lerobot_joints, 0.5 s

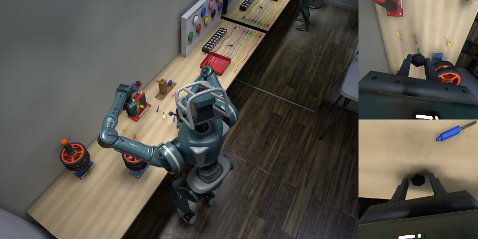R joints 97 30 -127 126 -106 60 64, 307 -112 24, 0 0 -100, 57 -82 0, 54. L joints 125 38 -110 96 116 -90 149, 461 174 314, 2 1 -100, -100 -9 -2, 33. Torso joints 372. Base. Camera -439 556 1521, 44 -38 -81, -67 -74 -1
{"right_j1.pos": 96.7, "right_j2.pos": 29.6, "right_j3.pos": -126.8, "right_j4.pos": 126.0, "right_j5.pos": -106.3, "right_j6.pos": 59.9, "right_j7.pos": 64.5, "right_grip.pos": 49, "left_j1.pos": 125.3, "left_j2.pos": 37.6, "left_j3.pos": -109.8, "left_j4.pos": 95.9, "left_j5.pos": 116.2, "left_j6.pos": -90.0, "left_j7.pos": 148.7, "left_grip.pos": 30, "t1.pos": 372.1, "forward.pos": 0.0, "left.pos": 0.0, "turn_left.pos": 0.0}

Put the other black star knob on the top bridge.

{"right_j1.pos": 96.5, "right_j2.pos": 29.8, "right_j3.pos": -126.9, "right_j4.pos": 125.8, "right_j5.pos": -106.1, "right_j6.pos": 59.5, "right_j7.pos": 63.9, "right_grip.pos": 16, "left_j1.pos": 125.3, "left_j2.pos": 37.6, "left_j3.pos": -109.8, "left_j4.pos": 95.9, "left_j5.pos": 116.2, "left_j6.pos": -90.0, "left_j7.pos": 148.7, "left_grip.pos": 0, "t1.pos": 372.0, "forward.pos": 0.0, "left.pos": -0.1, "turn_left.pos": 0.0}
